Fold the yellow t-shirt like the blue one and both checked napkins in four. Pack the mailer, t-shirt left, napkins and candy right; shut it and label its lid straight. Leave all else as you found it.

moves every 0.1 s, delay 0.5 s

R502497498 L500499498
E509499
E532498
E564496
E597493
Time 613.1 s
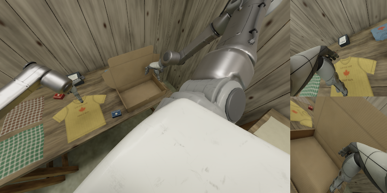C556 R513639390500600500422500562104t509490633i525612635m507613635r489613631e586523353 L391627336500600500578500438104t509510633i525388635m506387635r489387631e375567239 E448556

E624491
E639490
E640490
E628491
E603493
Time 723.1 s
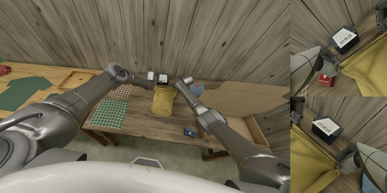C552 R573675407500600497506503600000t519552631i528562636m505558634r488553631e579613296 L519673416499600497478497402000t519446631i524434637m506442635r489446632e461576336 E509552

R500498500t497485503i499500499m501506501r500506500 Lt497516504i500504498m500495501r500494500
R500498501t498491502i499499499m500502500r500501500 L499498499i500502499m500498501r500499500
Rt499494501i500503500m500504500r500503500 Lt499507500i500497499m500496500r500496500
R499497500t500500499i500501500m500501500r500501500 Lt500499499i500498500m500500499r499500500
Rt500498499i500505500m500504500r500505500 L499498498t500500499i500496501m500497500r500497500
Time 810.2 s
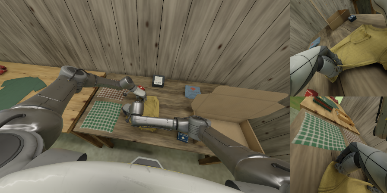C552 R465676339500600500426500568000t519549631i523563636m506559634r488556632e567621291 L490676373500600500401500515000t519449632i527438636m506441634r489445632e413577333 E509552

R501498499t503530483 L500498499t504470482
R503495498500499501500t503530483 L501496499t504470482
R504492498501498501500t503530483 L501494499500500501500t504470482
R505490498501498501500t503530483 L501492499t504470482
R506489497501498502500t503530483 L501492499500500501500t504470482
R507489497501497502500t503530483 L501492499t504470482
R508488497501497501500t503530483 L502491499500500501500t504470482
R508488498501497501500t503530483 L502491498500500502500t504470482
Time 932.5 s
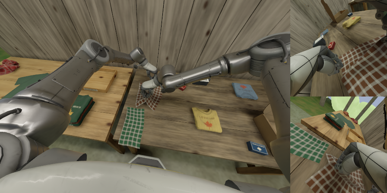C552 R502634353500600500403500522000t518548632i518563635m506559634r489556631e596540317 L512638400502600498402502520000t521440628i525435637m506450631r489446632e443555343 E509552

Rt504532482 Lt498509502i500498500m500496501r500496500
Rt504532482 L499499496t498510502i499495500m500495501r500493500
Rt504532482 L499500495t498511502i500492500m500492501r500491500
Rt504532482 L499500495t499506501i500492500m500496500r500495500
Rt504532482 L498500496t499505501i500493499m500495500r500494500
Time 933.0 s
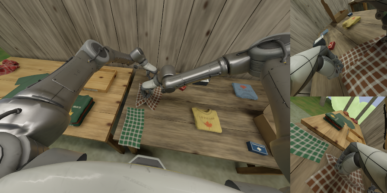C552 R502634353500600500403500522000t518548632i518563635m506559634r489556631e596539317 L512637400502600498402502520000t519451631i527440637m506444634r489445632e443554342 E509552

Rt504532482 L498500497t500502500i500497499m500498500r500498500
Rt504532482 L499501496t499504500i500495499m500495500r500495500
Rt504532482 L499502496500499500500i500497499
Rt504532482 L499502496t499505501i499495500m500494500r500494500
Rt504532482 L499502496t499503501i499497500m500497500r500497500
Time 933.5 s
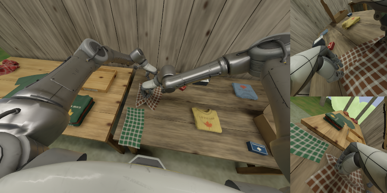C552 R502634353500600500403500522000t518548632i518563635m506559634r489556631e596539317 L512638398502600498402502520012t516464633i526436637m506436635r489436632e442553342 E509552

Rt504532482 L499502496t499505501i499495500m500495500r500495500
Rt504532482 L500503496t500502500i500497500m500497500r500497500
Rt504532482 L500503496t499505500i500495500m500495500r500495500
Rt504532482 L500503496t500502500i500499500m500499500r500498500
Rt504532482 L499503496t499504500i500496500m500496500r500496500
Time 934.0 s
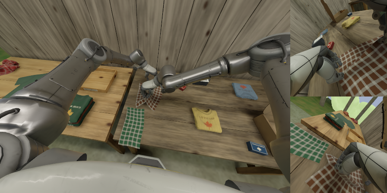C552 R502634353500600500403500522000t518548632i518563635m506559634r489556631e596539317 L511639397502600498402502519025t515470634i525429636m506429635r489428632e441553342 E509552

Rt504532482 L499504496t500502500i500498500m500498500r500498500
Rt504532482 L499504497t499504500i500496500m500496500r500496500
Rt504532482 L500506497
Rt504532482 L500507497
Rt504532482 L500509496
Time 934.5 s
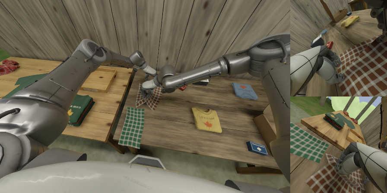C552 R502634353500600500403500522000t518548632i518563635m506559634r489556631e596539317 L511641396502600498402502519035t514475634i525424636m506424635r488423632e440554342 E509552

Rt504532482 L500509496
Rt504532482 L499507497
Rt504532482 L499503498
Rt504532482
Rt504532482
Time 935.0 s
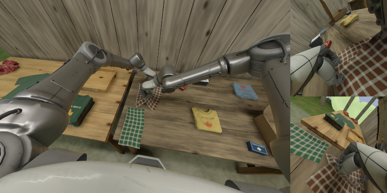C552 R502634353500600500403500522000t518548632i518563635m506559634r489556631e596539317 L511645395502600498402502519044t514479634i525419636m506419635r488418632e440556342 E509552

Rt504532482
Rt504532482
Rt504532482
Rt504532482
Rt504532482
Rt504532482 L500499499
Rt504532482
Rt504532482
Rt504532482
Rt504532482 L499500499
Rt504532482 L499501499
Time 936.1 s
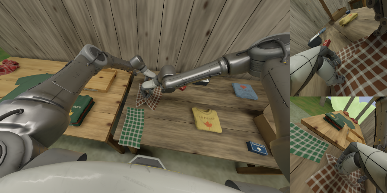C552 R502634353500600500403500522000t518548632i518563635m506559634r489556631e596539317 L511648394502600498402502519044t514479634i525419636m506419635r488418632e440558342 E509552

Rt504532482 L500502498
Rt504532482 L500502498
Rt504532482 L500502498
Rt504532482 L500502498
Rt504532482 L500503498
Rt504532482
Rt504532482 L499502498500500500500
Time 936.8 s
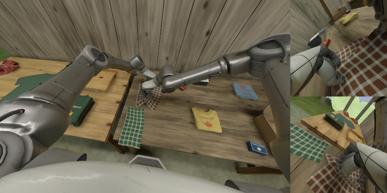C552 R502634353500600500403500522000t518548632i518563635m506559634r489556631e596539317 L511649395502600498402502519044t514479634i525419636m506419635r488418632e441559342 E509552

Rt504532482
Rt504532482 L500502498
Rt504532482 L500502498t500499500i500502500m500501500r500502500
Rt504532482 Lt500498500
Rt504532482 Lt500497500i500502500m500502500
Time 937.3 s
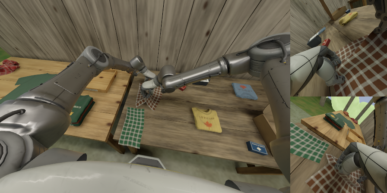C552 R502634353500600500403500522000t518548632i518563635m506559634r489556631e596539317 L511649395501600498402502519044t514479634i525419636m506419635r488418632e441560342 E509552

Rt504532482 Lt500496500i500502500m500501500r500504500
Rt504532482 Lt501487498i500507499m500503499r500506500
Rt504532482 Lt502479496i499511498m500505499
Rt504532482 Lt502479495i499511497m500506499r500504500
Rt504532482 Lt500488497m500505499r500504500
Rt504532482 Lt499499500i500502500m500504500r500505500
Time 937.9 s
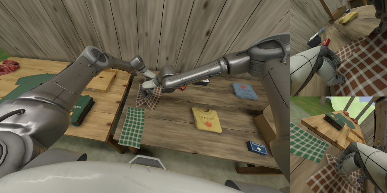C552 R502634353500600500403500522000t518548632i518563635m506559634r489556631e596539317 L511649395501600498402501519041t514479634i525421636m506421635r488420632e441560342 E509552

Rt504532482 L499501498t498505502i501499501r500504500
Rt504532482 Lt498507503i501498502m500501501r500503500
Rt504532482 Lt498506502r500503500
Rt504532482 L499502498i500498501
Rt504532482 Lt499504502r500502500
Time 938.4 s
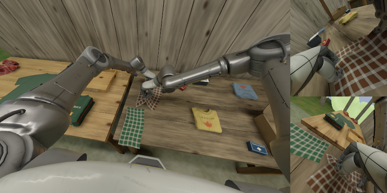C552 R502634353500600500403500522000t518548632i518563635m506559634r489556631e596539317 L511650395502600498402502519010t518457630i524434633m506428634r489428632e441560342 E509552

Rt504532482 Lt499505502
Rt504532482 Lt499506502i500497501r500499500
Rt504532482 Lt498509502i500495501m500498501r500494500
Rt504532482 L499502498t498511502i501493501m500497501r500491500
Rt504532482 Lm500496501
Rt504532482 Lt498511501i501495500
